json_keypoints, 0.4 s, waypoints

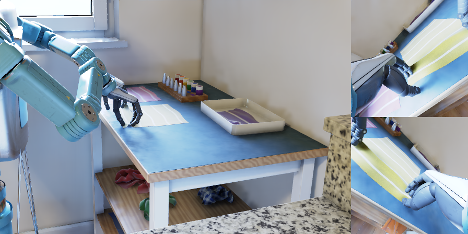R 479 63 15, 5 1 -100, 100 1 5, 18, tips 15 32 123, 21 65 125, 4 65 125. L 476 265 17, 5 0 -100, -100 -7 -5, 40, tips 15 -15 125, 21 -69 125, 4 -71 125. Base. Camera 192 -1375 508, 29 91 -31, 95 -30 2
{"right": {"points": [473.2, 61.8, 134.7, 460.0, 62.6, 13.9, 497.6, 62.8, 15.7], "thumb": [15.3, 32.4, 123.4], "index": [21.1, 65.2, 124.9], "middle": [4.0, 64.9, 125.3]}, "left": {"points": [470.0, 264.6, 136.8, 446.5, 262.5, 15.3, 506.2, 266.9, 18.5], "thumb": [14.7, -15.1, 125.2], "index": [20.9, -69.3, 125.2], "middle": [4.2, -70.9, 125.5]}, "base": [0.0, 0.0, 0.000]}

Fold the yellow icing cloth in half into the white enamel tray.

{"right": {"points": [473.2, 61.4, 128.3, 468.7, 61.5, 8.0, 488.7, 61.6, 8.9], "thumb": [17.1, 53.5, 115.7], "index": [20.1, 49.1, 120.0], "middle": [4.0, 56.7, 122.2]}, "left": {"points": [486.2, 264.8, 136.0, 458.0, 263.9, 15.2, 521.0, 267.5, 16.9], "thumb": [14.9, -17.5, 124.2], "index": [20.9, -72.3, 125.2], "middle": [4.2, -72.9, 125.5]}, "base": [0.1, 0.0, 0.000]}
